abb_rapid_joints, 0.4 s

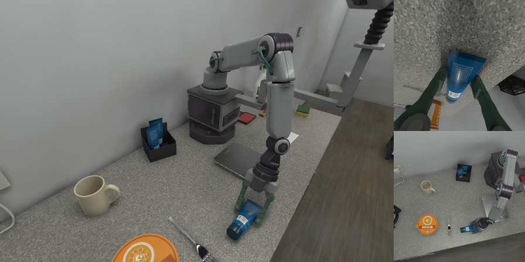R joints -60 66 97 -80 22 -43, 303 370 27, 42 0 -91, 0 100 0, 50. Camera 682 477 539, -64 -54 -54, -65 76 2
MoveAbsJ [-60.2,65.9,97.5,-80.5,21.6,-42.6], vmax, fine, tool0;
g_MoveTo 50.2;

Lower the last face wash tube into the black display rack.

MoveAbsJ [-60.4,56.8,103.0,-67.6,26.0,-62.6], vmax, fine, tool0;
g_MoveTo 40.4;
